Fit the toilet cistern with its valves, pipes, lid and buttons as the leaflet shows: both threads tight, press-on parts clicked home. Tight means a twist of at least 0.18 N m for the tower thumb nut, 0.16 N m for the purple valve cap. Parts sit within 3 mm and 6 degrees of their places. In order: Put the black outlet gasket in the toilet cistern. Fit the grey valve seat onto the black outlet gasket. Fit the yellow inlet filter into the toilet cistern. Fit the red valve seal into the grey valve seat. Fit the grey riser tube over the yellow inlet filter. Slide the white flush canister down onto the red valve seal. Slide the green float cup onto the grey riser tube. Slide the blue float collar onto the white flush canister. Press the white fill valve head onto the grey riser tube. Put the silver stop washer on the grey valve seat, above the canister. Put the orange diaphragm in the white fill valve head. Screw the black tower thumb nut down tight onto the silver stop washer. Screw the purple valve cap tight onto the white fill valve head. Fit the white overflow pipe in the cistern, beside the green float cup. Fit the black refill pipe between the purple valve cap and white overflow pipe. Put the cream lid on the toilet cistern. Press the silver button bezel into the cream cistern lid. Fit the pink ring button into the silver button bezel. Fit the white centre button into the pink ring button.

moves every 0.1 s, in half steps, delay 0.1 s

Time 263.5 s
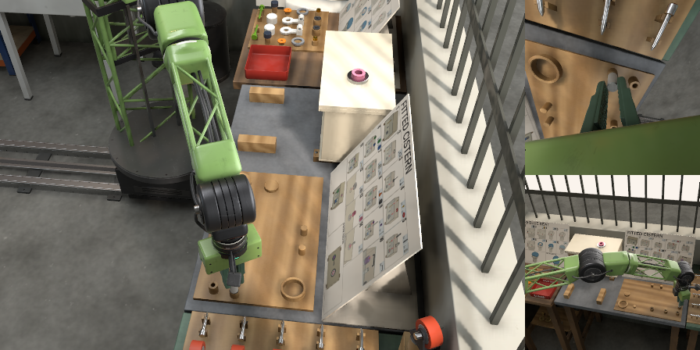C545 R476744411500600500408500461016e444645517

hold
hold
hold
hold
R500476500
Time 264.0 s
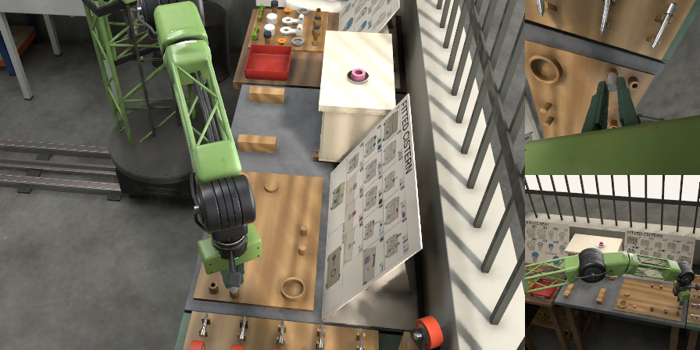C545 R476745411500600500408500461015e444645517

R502450504
R511436521
R524442542
R539448565
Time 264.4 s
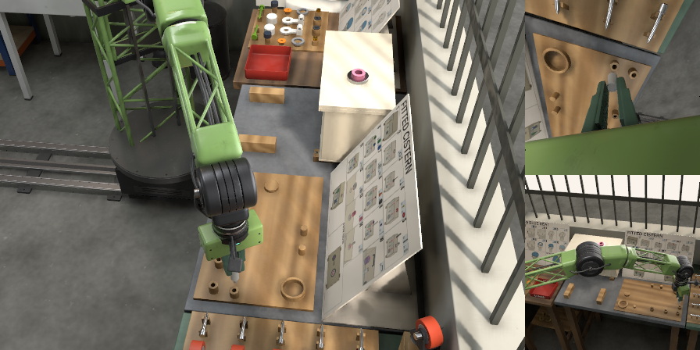C545 R477735414500600500408500461015e445636518

R550454582
R554458589
R552460590
R552458590502500499500
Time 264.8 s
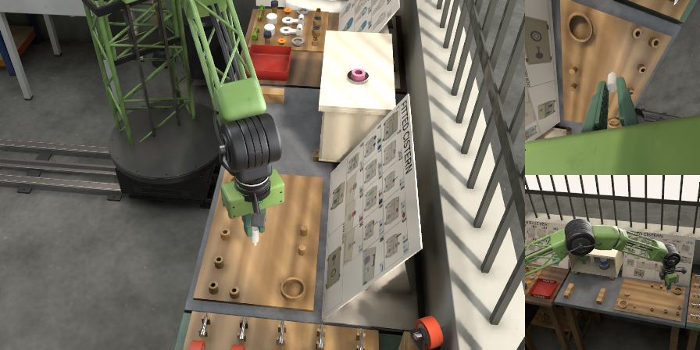C545 R488725432500600499408499461015e451611527

R554458589
R554460589
R555460591
R554458589
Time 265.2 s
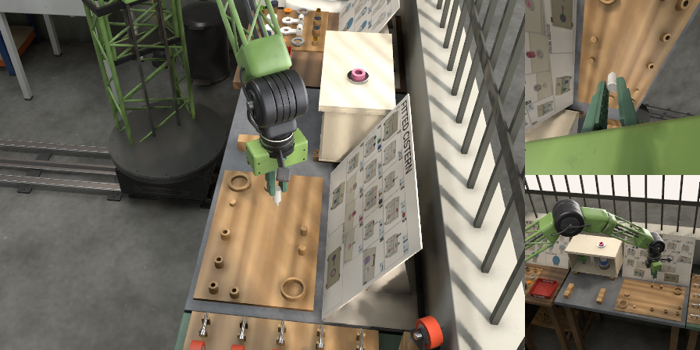C545 R500716451500600499408500461015e458591538

R554458589
R551460588
R552460590
R554460589
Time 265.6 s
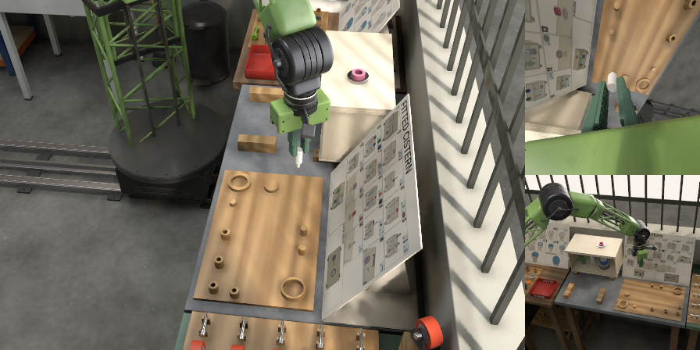C545 R511707471500600499408500461015e466576550

R554460589
R554458589
R554458589
R552460590
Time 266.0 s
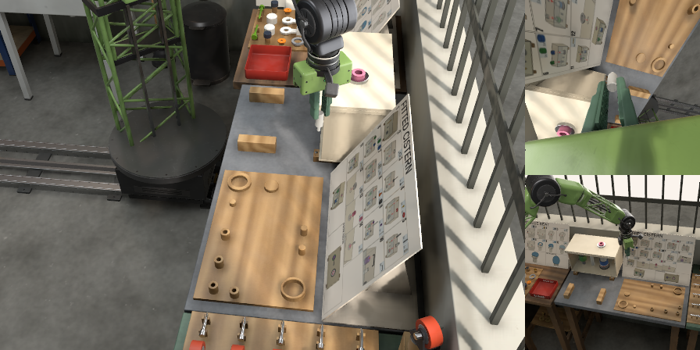C545 R523698490500600499408500461015e472564564

R552460590
R554460589
R554460589
R553460587
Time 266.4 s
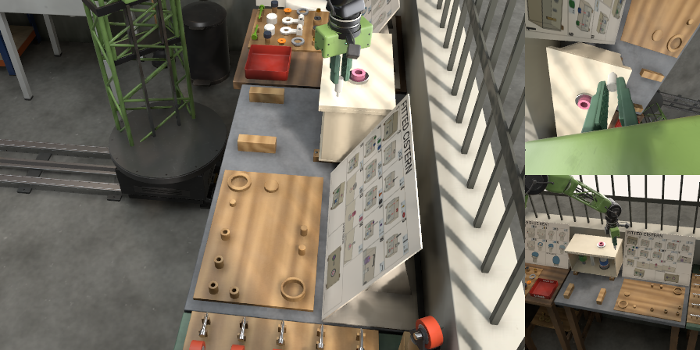C545 R535690510500600499408500461015e478554577

R552462586
R545476578
R538494564
R523514540
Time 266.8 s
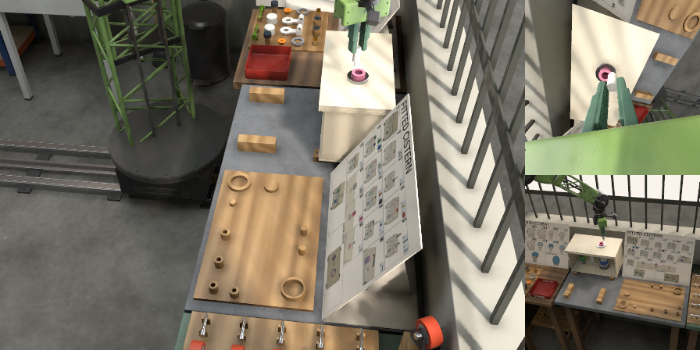C545 R545683528500600499408500461015e483546590

R513526520
R506522508
hold
R498500501
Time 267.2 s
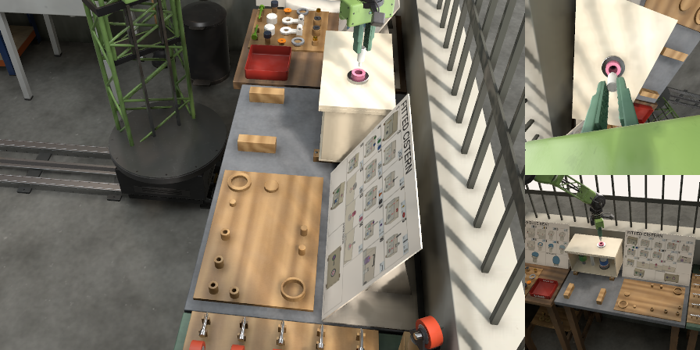C545 R548687532500600500408500461015e486547592

hold
hold
hold
R500512500
R499524498
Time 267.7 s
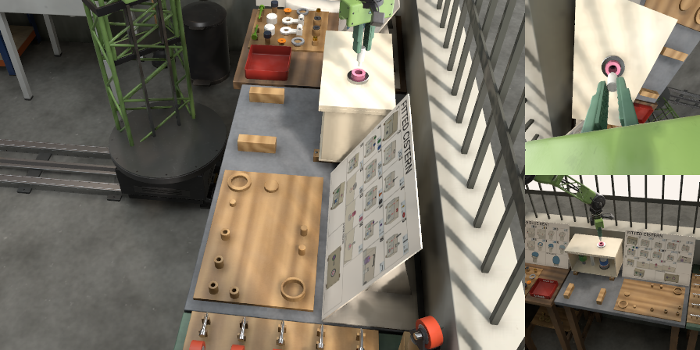C545 R548687532500600500408500461015e486547592

R499526498
R500520500
R500522500
R500530500
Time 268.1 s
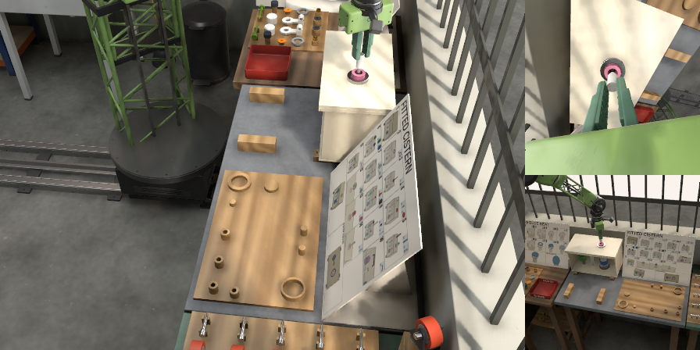C545 R548692532500600500408500461015e487550591

R500536500
R500536500
R500530500
R500522500
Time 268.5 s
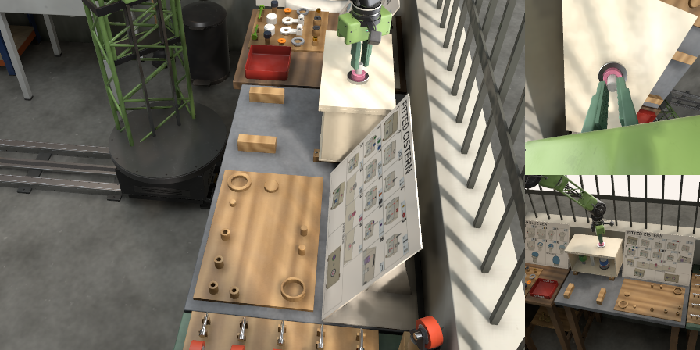C545 R548699532500600500408500461015e490553588

R500510500
hold
hold
R500500500500500500512
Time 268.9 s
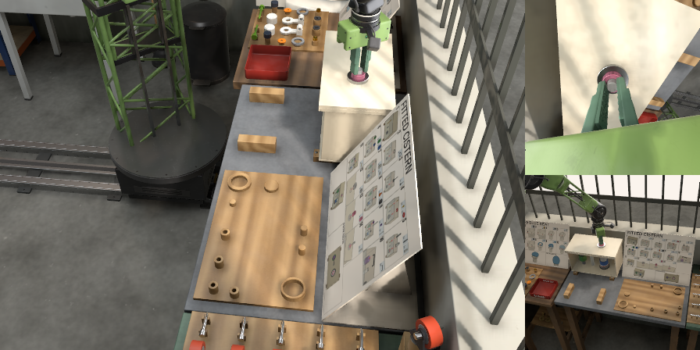C545 R548702532500600500408500461015e491555588

hold
hold
hold
R500488500
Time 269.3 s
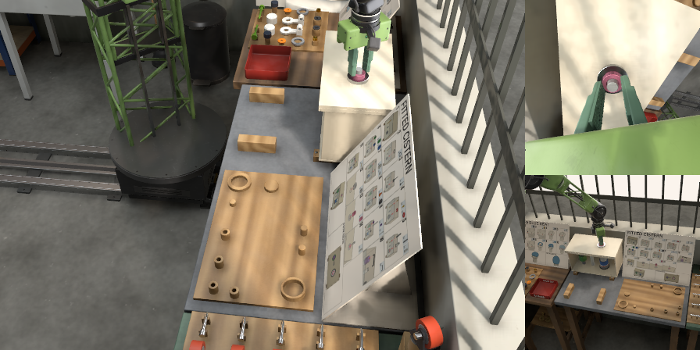C545 R548702532500600500408500461027e491555588

R498464501
R491438509500500500540
R479422520500500500540
R464420535500500500540
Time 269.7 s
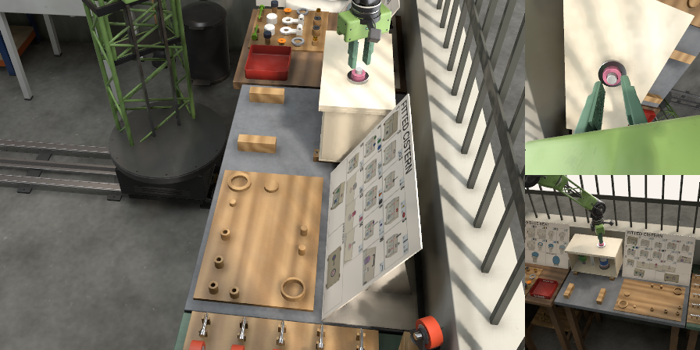C545 R547695533500600500408500461030e488550590

R453424547500500500540
R445430554500500500540
R442438558501500502534
R444446557
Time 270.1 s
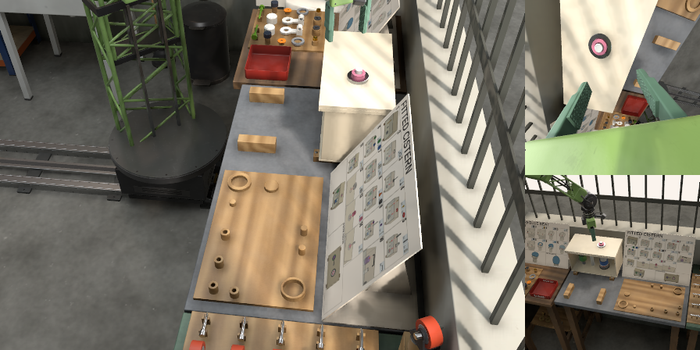C545 R538678542501600499408500461084e477535601

R450454551
R460472539
R473496526
R485510515
